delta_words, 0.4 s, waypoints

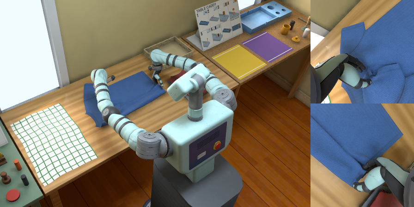R 114 1456 1502, 46 63 -62, -38 78 50, 31, tips 13 18 104, 18 61 105, 3 62 105. L -219 1450 1348, 40 84 -36, 63 -54 -55, 30, tips 13 -18 104, 17 -60 105, 3 -61 105. Base. Camera 1491, 4 73 68, 100 -6 0

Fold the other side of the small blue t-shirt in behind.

R left 31 up 17 away 39 tipaway 21 tipleft 16 close 1t500500500i500500499m500499500 L left 27 up 22 away 29 tipaway 12 cw 2 tipleft 13 open 1t500501500i500500501m500500500
